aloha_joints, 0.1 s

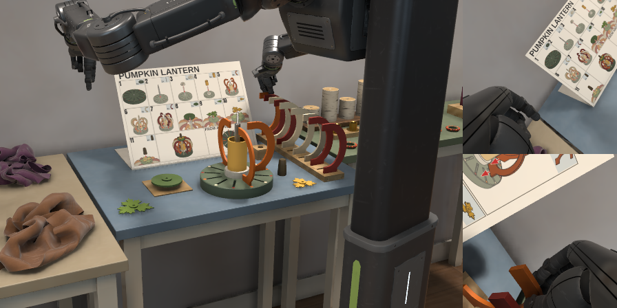R joints 52 35 -72 61 22 -59 53, 628 -345 956, -9 -33 -94, 97 -26 0, 3, tips 13 30 106, 20 47 106, 5 46 106, -8 34 55, -18 32 50. L joints 43 57 -41 86 79 -60 -21, 574 334 1111, 0 0 -100, -82 57 0, 45, tips 13 0 104, 13 -79 105, 6 -37 62, -8 -34 55, -18 -32 50. Torso joints 931. Base. Camera -771 1034 1472, 71 -61 -35, -65 -76 1
[0.758, 0.999, -0.712, 1.494, 1.376, -1.047, -0.367, 0.56, 0.013, 0.000, 0.104, 0.013, -0.079, 0.105, 0.006, -0.037, 0.062, -0.008, -0.034, 0.055, -0.018, -0.032, 0.050, 0.913, 0.611, -1.259, 1.056, 0.376, -1.029, 0.920, 0.04, 0.013, 0.030, 0.106, 0.020, 0.047, 0.106, 0.005, 0.046, 0.106, -0.008, 0.034, 0.055, -0.018, 0.032, 0.050, 0.931, 0.000, 0.000, 0.000]

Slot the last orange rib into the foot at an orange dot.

[0.758, 0.999, -0.712, 1.493, 1.376, -1.047, -0.367, 0.57, 0.013, 0.000, 0.104, 0.013, -0.079, 0.105, 0.006, -0.037, 0.063, -0.008, -0.034, 0.055, -0.017, -0.032, 0.049, 0.913, 0.612, -1.259, 1.057, 0.376, -1.029, 0.920, 0.00, 0.014, 0.044, 0.101, 0.019, 0.042, 0.104, 0.005, 0.044, 0.103, -0.008, 0.034, 0.053, -0.017, 0.033, 0.049, 0.931, 0.000, 0.000, 0.000]
